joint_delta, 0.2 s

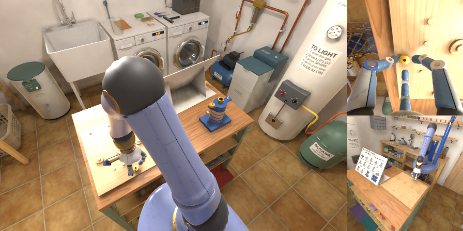R joints -23 26 -5 131 6 23 40, 380 108 47, -1 0 -100, 89 -46 -1, 35, tips 0 -25 146, 22 12 147, -22 13 146. Torso joints 593. Base. Head -29 49. Camera 9 114 755, 58 -32 -75, -48 -88 0

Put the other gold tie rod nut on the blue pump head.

R501502502501501493499501t500501500i500500500m500500500 B500500500
